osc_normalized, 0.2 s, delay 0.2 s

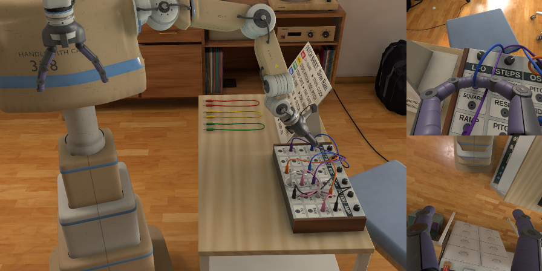R 284 10 1239, 0 0 -100, 0 100 0, 126, tips 0 -74 146, 0 74 147. L 164 761 824, 0 66 -75, 100 -3 -2, 0, tips 0 9 130, 0 -8 131. Base. Camera 1285 45 1732, -79 22 -57, 28 96 -2

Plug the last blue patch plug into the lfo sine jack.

[-0.001, -0.002, -0.001, 0.000, 0.000, 0.000, -1.00, 0.000, 0.000, 0.000, 0.000, 0.000, 0.000, 0.001, -0.002, -0.016, 0.000, 0.000, 0.000, 1.00, 0.000, 0.000, 0.000, 0.000, -0.006, 0.005, 0.000, 0.000, 0.000]
